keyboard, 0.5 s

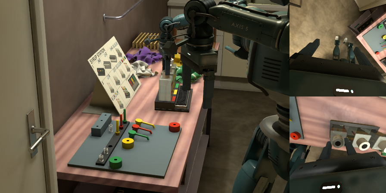R 97 705 1979, 0 100 0, -19 0 98, 42. L 129 446 1077, 0 100 0, -33 0 95, 110. Base. Camera 884, 0 39 92, 100 0 0

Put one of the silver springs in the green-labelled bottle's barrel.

R> a30 r33 s35 e1 x16
